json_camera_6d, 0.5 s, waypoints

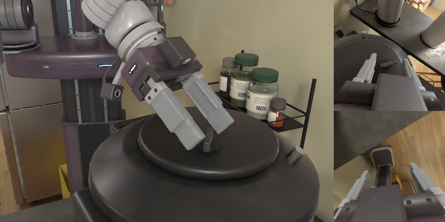R -396 -105 716, -1 91 41, -99 4 -13, 94. L 50 21 443, 58 78 -24, -62 23 -75, 60. Camera 568, 1 -91 -41
{"right": {"position": [-0.396, -0.105, 0.716], "rotation": [0.135, 0.406, -0.904, -0.991, 0.044, -0.128], "gripper": 0.094}, "left": {"position": [0.050, 0.021, 0.443], "rotation": [0.532, -0.581, -0.616, -0.618, 0.231, -0.751], "gripper": 0.060}}

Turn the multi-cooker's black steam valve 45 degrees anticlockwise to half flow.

{"right": {"position": [-0.397, -0.106, 0.716], "rotation": [0.135, 0.404, -0.905, -0.991, 0.044, -0.128], "gripper": 0.094}, "left": {"position": [0.016, -0.035, 0.502], "rotation": [0.531, -0.581, -0.616, -0.619, 0.230, -0.751], "gripper": 0.094}}
